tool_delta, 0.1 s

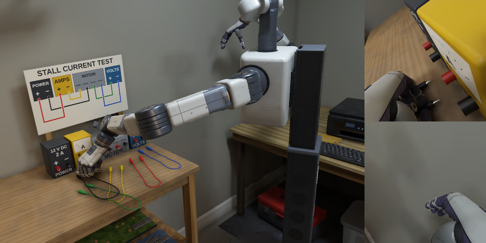R 262 243 1768, 0 100 0, -90 0 44, 96, tips 15 -12 123, 21 106 124, 4 106 125, -13 107 122, -28 104 102. L -400 621 1104, -7 99 7, 76 1 65, 0, tips 18 -36 104, 19 -56 106, 6 -43 70, -10 -40 62, -21 -40 56. Base. Camera 614, -2 35 94, 100 6 0

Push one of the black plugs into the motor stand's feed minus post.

R500501500 L501501498499499500500t502482491i504516489m500500497r500500497l500500498 B500500500
